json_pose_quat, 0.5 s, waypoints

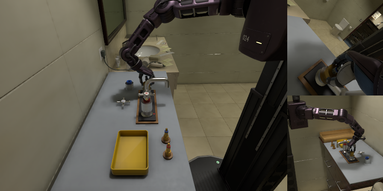R 438 -273 915, 0 0 -100, -100 -8 0, 33, tips 14 16 105, 20 61 106, 5 61 105, -8 34 49, -18 33 44. Base. Camera 503 477 1321, -5 -84 -54, -100 8 -3
{"arm": {"position": [0.438, -0.273, 0.915], "rotation": [0.001, -0.733, 0.680, 0.000], "gripper": 0.033, "thumb": [0.014, 0.016, 0.105], "index": [0.020, 0.061, 0.106], "middle": [0.005, 0.061, 0.105], "ring": [-0.008, 0.034, 0.049], "little": [-0.018, 0.033, 0.044]}, "base": [0.000, 0.000, 0.000]}

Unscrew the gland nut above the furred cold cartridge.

{"arm": {"position": [0.438, -0.274, 0.915], "rotation": [0.000, -0.981, 0.194, 0.001], "gripper": 0.018, "thumb": [0.013, 0.037, 0.099], "index": [0.019, 0.050, 0.103], "middle": [0.005, 0.052, 0.102], "ring": [-0.008, 0.036, 0.047], "little": [-0.018, 0.035, 0.043]}}
